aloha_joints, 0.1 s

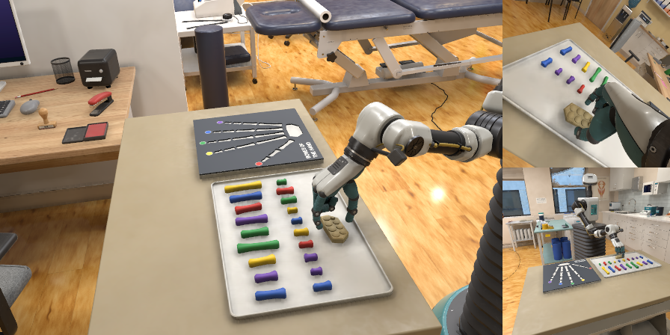R joints 32 -10 82 -14 -75 16, 612 -171 835, 2 8 -100, 97 -22 0, 34, tips 15 13 124, 15 80 125, 6 44 75, -10 40 66, -21 39 60. Torso joints 320. Base. Camera 1114 456 1458, -38 -76 -52, -88 48 -6
[0.564, -0.168, 1.438, -0.249, -1.302, 0.272, 0.35, 0.015, 0.013, 0.124, 0.015, 0.080, 0.125, 0.006, 0.044, 0.075, -0.010, 0.040, 0.066, -0.021, 0.039, 0.060, 0.320, 0.000, 0.000, 0.000]

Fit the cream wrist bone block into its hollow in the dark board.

[0.558, -0.166, 1.426, -0.247, -1.284, 0.276, 0.36, 0.015, 0.013, 0.124, 0.015, 0.081, 0.125, 0.006, 0.043, 0.075, -0.010, 0.040, 0.066, -0.021, 0.039, 0.060, 0.320, 0.000, 0.000, 0.000]
